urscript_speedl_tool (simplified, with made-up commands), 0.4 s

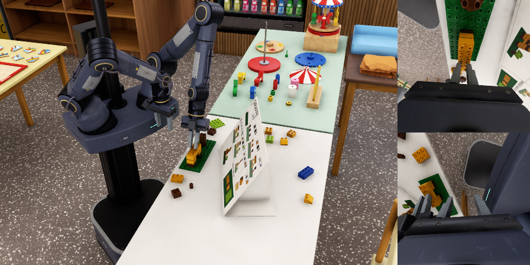R -191 960 1402, 0 100 0, -82 0 57, 52. L -72 1026 1342, -14 91 -38, 94 0 -35, 13. Base. Camera 1118, -3 58 81, 100 5 0

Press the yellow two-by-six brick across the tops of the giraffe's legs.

right: speedl(in_tool([0.000, 0.000, 0.000, 0.00, 0.00, 0.00]), a=5)
right: rq_move(135)
left: speedl(in_tool([0.010, 0.000, 0.025, 0.00, 0.00, 0.00]), a=5)
left: rq_move(225)
set_base([0.000, 0.000, 0.000])
